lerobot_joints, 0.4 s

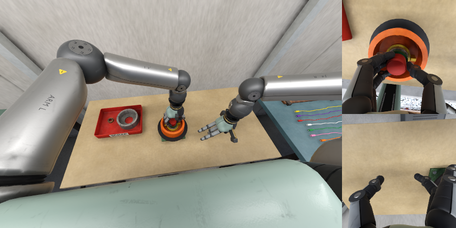R joints 109 64 -128 136 -70 -10 65, 352 -301 162, 1 0 -100, -4 100 0, 69, tips 0 -44 145, 23 101 131, 0 43 147, -23 101 131. L joints 97 -6 -115 87 -68 9 -88, 463 -71 147, 0 6 -100, 0 -100 -6, 37, tips 0 23 142, 23 -18 145, 0 -32 147, -23 -20 145. Torso joints 844. Base. Head -7 56. Camera 126 -13 738, 55 -7 -83, -13 -99 0
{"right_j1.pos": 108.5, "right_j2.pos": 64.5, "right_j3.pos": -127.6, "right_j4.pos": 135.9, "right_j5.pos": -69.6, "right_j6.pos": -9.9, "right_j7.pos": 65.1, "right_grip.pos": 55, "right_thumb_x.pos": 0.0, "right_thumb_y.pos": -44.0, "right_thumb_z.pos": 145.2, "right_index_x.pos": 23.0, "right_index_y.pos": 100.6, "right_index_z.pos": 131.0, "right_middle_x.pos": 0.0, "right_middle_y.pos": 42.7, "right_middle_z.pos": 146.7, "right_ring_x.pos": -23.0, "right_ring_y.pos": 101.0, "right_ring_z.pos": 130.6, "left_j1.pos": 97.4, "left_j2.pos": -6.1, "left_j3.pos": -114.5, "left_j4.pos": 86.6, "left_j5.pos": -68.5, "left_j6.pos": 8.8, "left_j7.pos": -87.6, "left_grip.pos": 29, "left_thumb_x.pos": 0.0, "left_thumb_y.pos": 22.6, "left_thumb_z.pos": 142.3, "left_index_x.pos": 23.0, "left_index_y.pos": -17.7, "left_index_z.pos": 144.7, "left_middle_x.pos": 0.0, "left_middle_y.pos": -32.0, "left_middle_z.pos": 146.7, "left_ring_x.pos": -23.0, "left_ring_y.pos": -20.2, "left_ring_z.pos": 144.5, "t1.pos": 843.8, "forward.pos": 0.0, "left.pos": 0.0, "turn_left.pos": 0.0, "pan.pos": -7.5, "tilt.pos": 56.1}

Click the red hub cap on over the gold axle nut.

{"right_j1.pos": 108.4, "right_j2.pos": 64.5, "right_j3.pos": -127.6, "right_j4.pos": 135.7, "right_j5.pos": -69.5, "right_j6.pos": -10.0, "right_j7.pos": 65.0, "right_grip.pos": 55, "right_thumb_x.pos": 0.0, "right_thumb_y.pos": -44.4, "right_thumb_z.pos": 145.2, "right_index_x.pos": 23.0, "right_index_y.pos": 102.8, "right_index_z.pos": 128.9, "right_middle_x.pos": 0.0, "right_middle_y.pos": 43.3, "right_middle_z.pos": 147.4, "right_ring_x.pos": -23.0, "right_ring_y.pos": 103.4, "right_ring_z.pos": 128.3, "left_j1.pos": 97.4, "left_j2.pos": -5.9, "left_j3.pos": -114.4, "left_j4.pos": 86.7, "left_j5.pos": -68.5, "left_j6.pos": 8.8, "left_j7.pos": -87.6, "left_grip.pos": 32, "left_thumb_x.pos": 0.0, "left_thumb_y.pos": 23.9, "left_thumb_z.pos": 142.5, "left_index_x.pos": 23.0, "left_index_y.pos": -20.0, "left_index_z.pos": 145.3, "left_middle_x.pos": 0.0, "left_middle_y.pos": -34.3, "left_middle_z.pos": 147.1, "left_ring_x.pos": -23.0, "left_ring_y.pos": -21.4, "left_ring_z.pos": 144.7, "t1.pos": 844.0, "forward.pos": -0.1, "left.pos": 0.1, "turn_left.pos": 0.0, "pan.pos": -7.5, "tilt.pos": 56.0}
